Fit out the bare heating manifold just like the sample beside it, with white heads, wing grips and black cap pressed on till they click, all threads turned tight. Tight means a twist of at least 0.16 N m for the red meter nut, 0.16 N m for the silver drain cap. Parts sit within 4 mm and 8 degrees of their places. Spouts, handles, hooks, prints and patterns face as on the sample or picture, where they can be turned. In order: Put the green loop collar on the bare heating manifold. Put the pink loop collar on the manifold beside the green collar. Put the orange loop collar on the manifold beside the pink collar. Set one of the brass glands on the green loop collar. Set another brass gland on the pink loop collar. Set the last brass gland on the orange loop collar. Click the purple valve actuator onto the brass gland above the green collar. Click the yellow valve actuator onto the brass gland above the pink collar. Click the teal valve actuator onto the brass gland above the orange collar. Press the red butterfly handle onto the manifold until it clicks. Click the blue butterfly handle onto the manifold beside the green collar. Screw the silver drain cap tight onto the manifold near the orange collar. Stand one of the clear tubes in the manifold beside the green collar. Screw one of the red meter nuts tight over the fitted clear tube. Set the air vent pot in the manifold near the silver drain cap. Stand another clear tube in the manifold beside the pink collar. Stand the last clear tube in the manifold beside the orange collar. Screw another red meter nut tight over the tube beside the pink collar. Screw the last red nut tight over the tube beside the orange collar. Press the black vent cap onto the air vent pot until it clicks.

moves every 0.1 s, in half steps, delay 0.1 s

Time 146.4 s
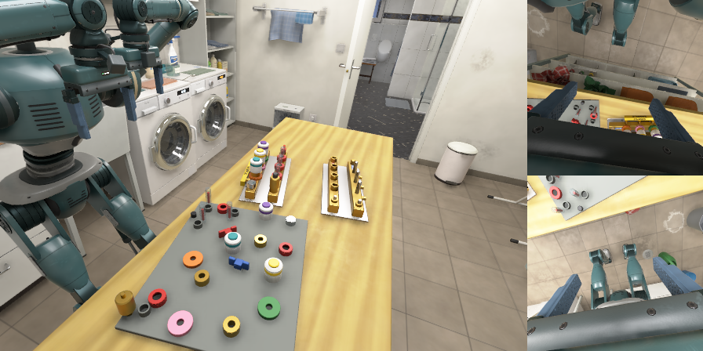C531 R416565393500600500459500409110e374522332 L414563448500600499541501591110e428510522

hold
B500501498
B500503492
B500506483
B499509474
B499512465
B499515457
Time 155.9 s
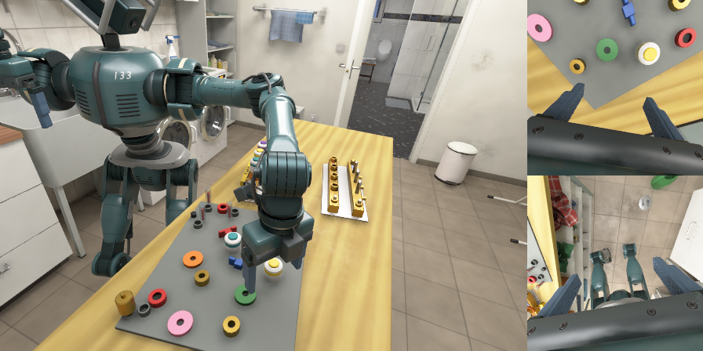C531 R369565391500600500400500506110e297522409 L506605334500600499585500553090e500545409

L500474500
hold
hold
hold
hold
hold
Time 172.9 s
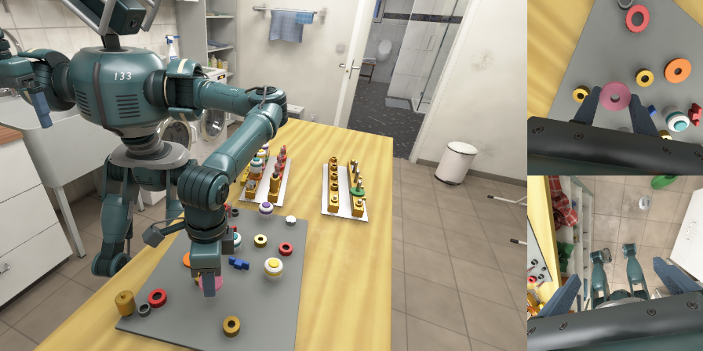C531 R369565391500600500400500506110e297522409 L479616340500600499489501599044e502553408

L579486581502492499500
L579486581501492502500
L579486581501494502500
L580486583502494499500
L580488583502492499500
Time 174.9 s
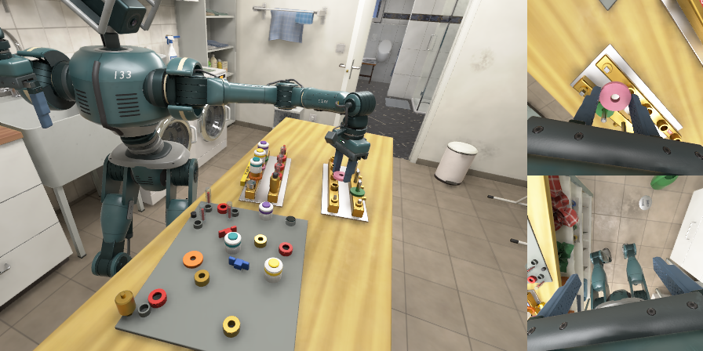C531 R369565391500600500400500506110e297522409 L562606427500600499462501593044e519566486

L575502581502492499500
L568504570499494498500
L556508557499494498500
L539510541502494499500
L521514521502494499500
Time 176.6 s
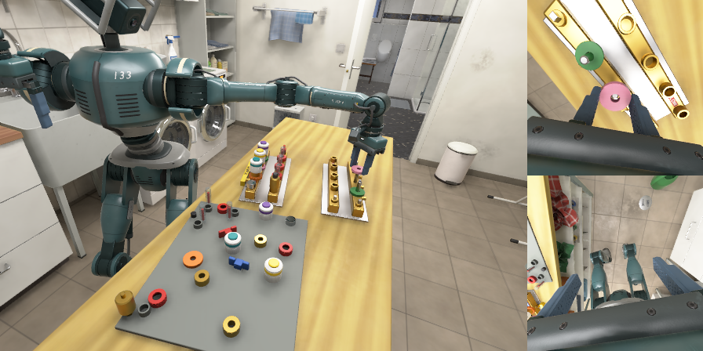C531 R369565391500600500400500506110e297522409 L581613446500600499454501589044e519564488

L500528500e497504503
L500534500e497508503
L500534500
L500532500
L500524500
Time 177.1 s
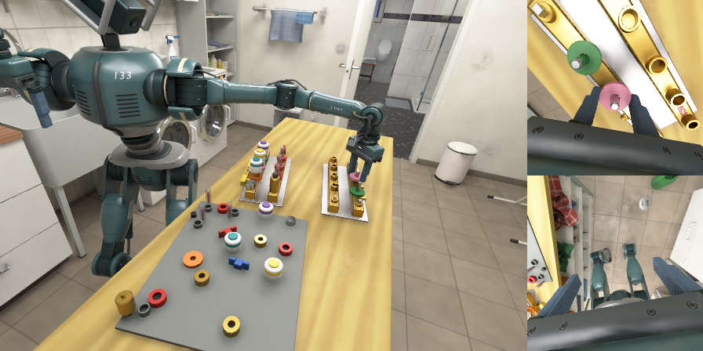C531 R369565391500600500400500506110e297522409 L581621446500600499454501589044e518566488

L500514500
L500506500
hold
hold
L500500500
L500500500500500500513
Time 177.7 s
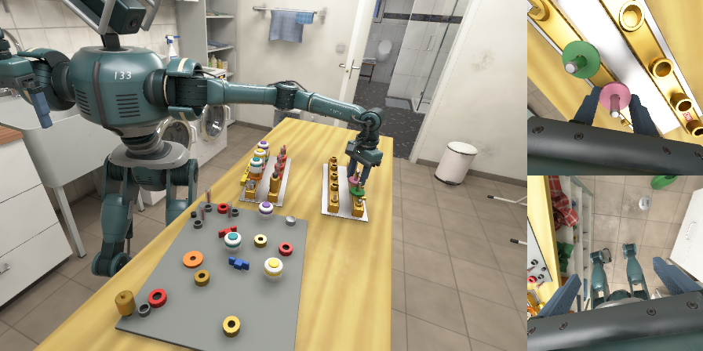C531 R369565391500600500400500506110e297522409 L581624446500600499454501589044e518567488

hold
hold
hold
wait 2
L500486500
L500472500
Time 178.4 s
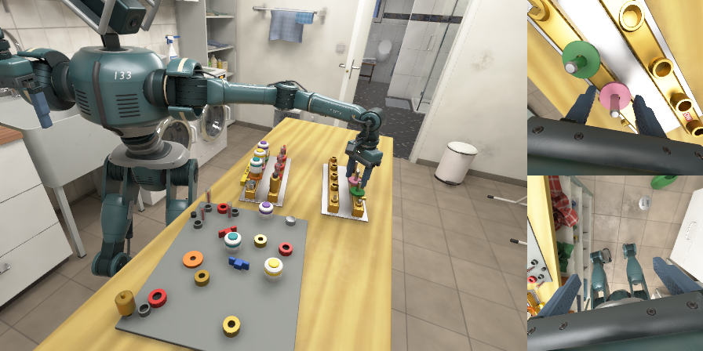C531 R369565391500600500400500506110e297522409 L581624446500600499454501589057e518567488

L500452500
L498440499
L489444491500496500500e499494502
L476458482500492500500
L451468466500490500500
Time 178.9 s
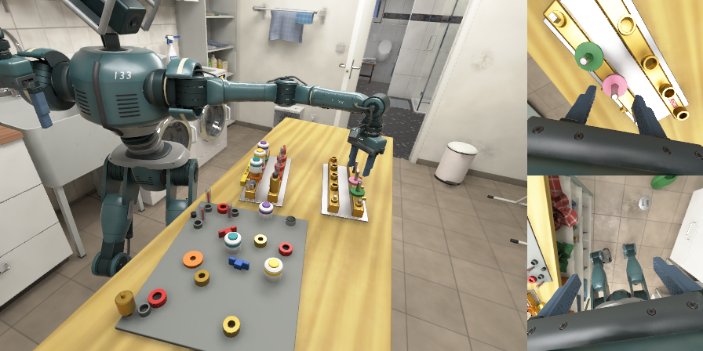C531 R369565391500600500400500506110e297522409 L580612446500600499454501589057e519564488

L428474450500490500500
L414480439500488500500
L409486434500488500500
L406492433501488502500e501486502
L404494432499488502500e504490491
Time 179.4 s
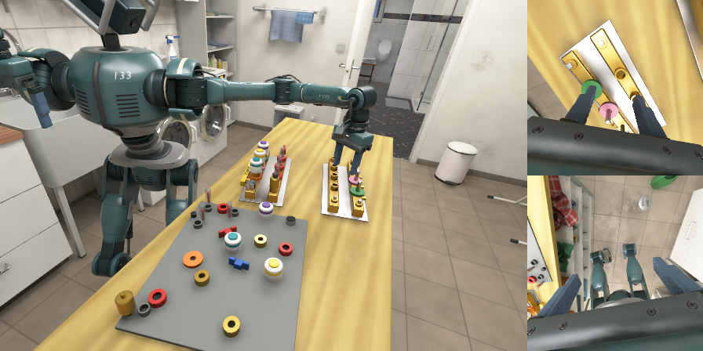C531 R369565391500600500400500506110e297522409 L562605433501600499445501584057e517564492

L404496432499486502500e506496486
L406496431498486501500e509500474
L406500433501488502500e513502465
L406498433500488500500e514496461
L406502433498488501500e514496453
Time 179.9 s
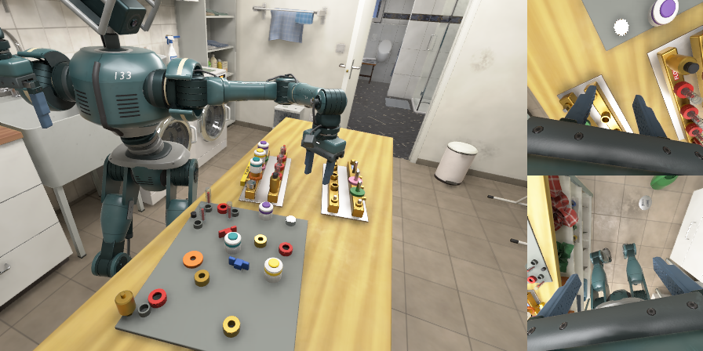C531 R369565391500600500400500506110e297522409 L537604415500600499436501577057e519562487

L404502432499488502500e515496442
L406504433501488502500e515496435
L406506433500486500500
L404508434500486500500
L404510434498488501500
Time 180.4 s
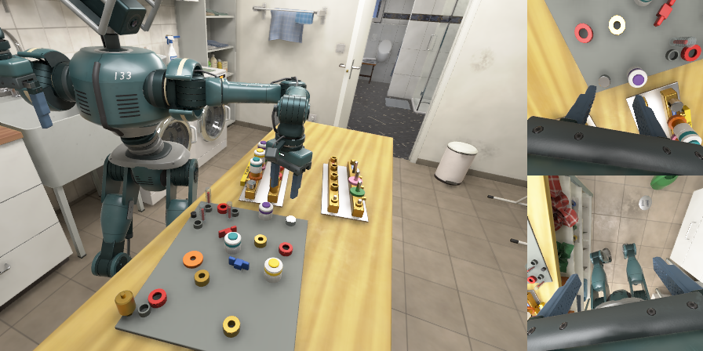C531 R369565391500600500400500506110e297522409 L512605398500600500428501569057e523561471

L407512435498488501500
L407514435498488501500
L406518433500488500500
L409520434500486500500
L409526436500486500500e474498401
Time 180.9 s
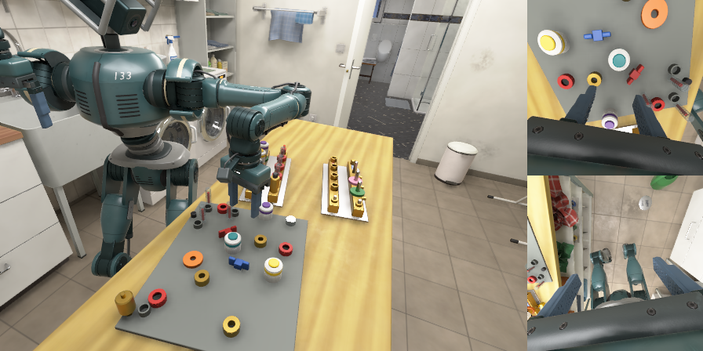C531 R369565391500600500400500506110e297522409 L488608381500600499421501561057e522560447

L412530438498488501500e468498407
L420538444498488501500e466504416
L433544453498488501500e463510427
L453546466498488501500
L469546478498488501500
